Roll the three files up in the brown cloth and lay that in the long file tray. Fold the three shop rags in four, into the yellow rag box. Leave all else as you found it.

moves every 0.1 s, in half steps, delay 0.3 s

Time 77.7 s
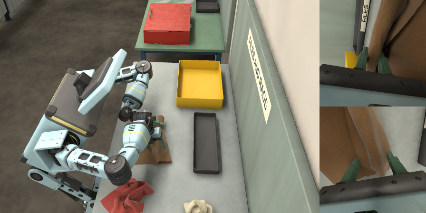C541 R498814523525597498597475492067e460764451 L505812563592538492462593504023e478768637

R496504501503500534500
R496502499503500534500
R496502499501500533500
R496502501501500533500e512504526
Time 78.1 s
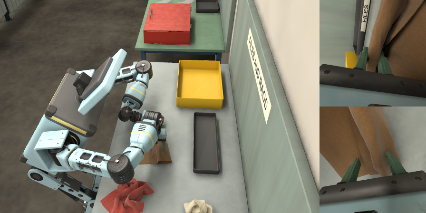C541 R497815523499600500600501492064e463767454 L505812563592538492462593503023e478768637

R498502500503502532500
R498502500502502528500
R498502500500500518500
hold
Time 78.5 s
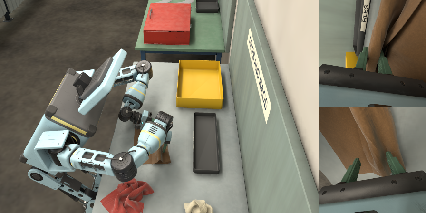C541 R497815523474597502596526492064e465769460 L504812563592538492462593504023e478769637

hold
R500502498500500500500
R502492500500500498500 L500500500499500506500
R504476499500500492500 L500500500502500518500
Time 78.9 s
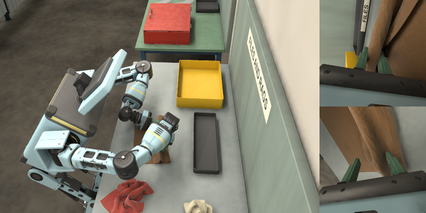C541 R496815523466594503594534492064e466770462 L504812563592538492463593504023e478769637

R506462501499500488504 L500500500502500528500
R506462499499500488500 L500500500501500531500
R508470500499500488500 L500502500501500531500
R508480498499500488500 L498504498503500530500e494484510
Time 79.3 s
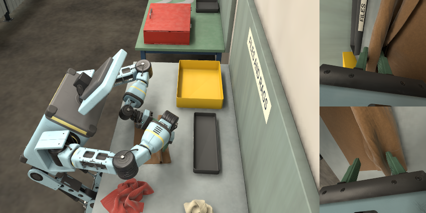C541 R497810523471596503595529492068e466767461 L505812563587549493451587505023e478767639

R506486499499500488512 L498504500503500530500
R506494499499500486500 L498504500503500532500
R506500501499500486510 L498506500501500533500
R508502500499500488500 L500504500501500533500
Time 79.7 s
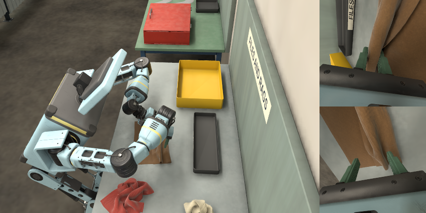C541 R499805522480598502598520492080e465764460 L504813563573568494433574506023e476765642

R506500501499500488510 L498506500501500533500
R506500499499500486500 L498506498501500533500
R506500499499500486510 L498506498503500532500
R506500499499500486500 L498506498503500532500
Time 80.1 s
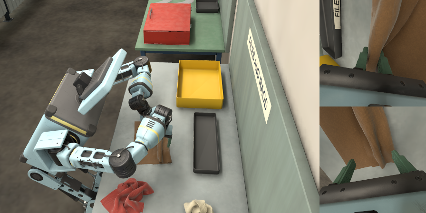C541 R500805523490600501599510492100e464763458 L504814563554584495416554507023e476765643

R504500501500500490500 L498506500503500530500
R502500500499500496500 L498506500502500528500e502502491
L498506500502500528500
R500500500 L498508500503500530500
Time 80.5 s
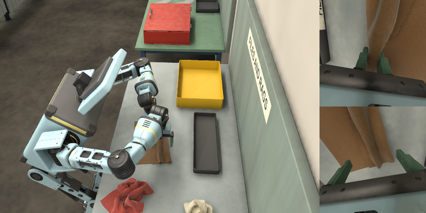C541 R501805522500600500600500492110e463762456 L504816563532595497406532508023e477766641

L498506500501500524500
hold
hold
hold
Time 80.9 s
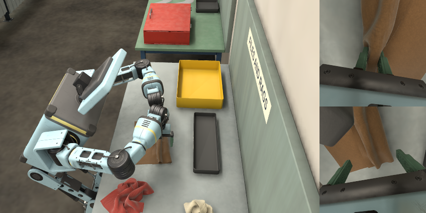C541 R502805522500600500600500492110e463762457 L503817563511599499401511509023e478768638

L500500500500500500510
L500500500500500500504
hold
hold
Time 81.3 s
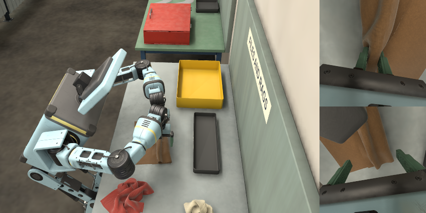C541 R501805522500600500600500492110e463762457 L503817563510599499401510509025e478768638

L500500500500500500514
hold
hold
hold
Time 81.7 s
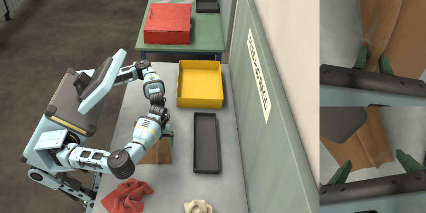C541 R501805522500600500600500492110e463762457 L503817563510599499401511509035e478768638

L500500500500500500520
L500494500501500504500
L498484500502500508525
L498470500502500510500
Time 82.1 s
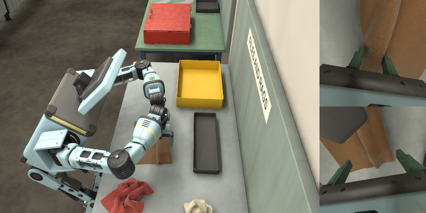C541 R501805522500600500600500492110e463762457 L503817563510599499401511509055e478768638

L498458500500500508524
L498448498500500508500e496472493
Re498494498 L496446501500500508500
L498466500501500506500
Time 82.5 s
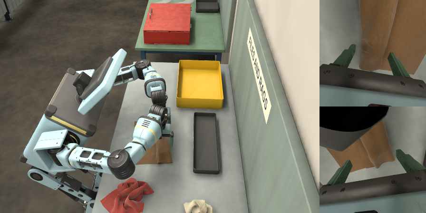C541 R501805522500600500600500492110e463762457 L503811563504600500400504509094e478765637

L500488500
hold
hold
hold
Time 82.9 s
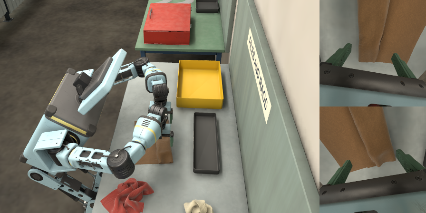C541 R501805522500600500600500492110e463761457 L502804563500600500400500509099e477761635

R513514505500492500500 L506520501500494500504
R527530510500486500500 L513540501500486500508
R525538511500484500500 L513546503500482500500
R518536506500484500500 L509540502500484500500
R509534502500490500500 L502538502500490500500
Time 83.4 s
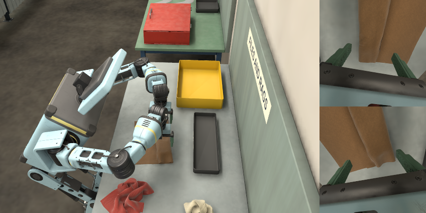C541 R503807523500600500600500496110e464763458 L503807563500600500400500505107e478763635

R502534502 L500536500
R500536500 L500534500
R500532500 L500528500
R500520500 L500516500
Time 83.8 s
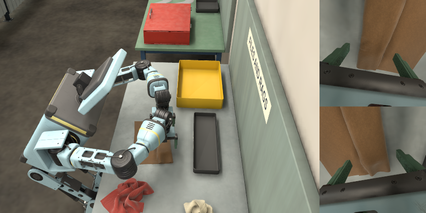C541 R507815524500600500600500505110e465768460 L505816563500600500400500496107e479768636

L500506500
hold
hold
R506498501500500500496 L508500500500500500496
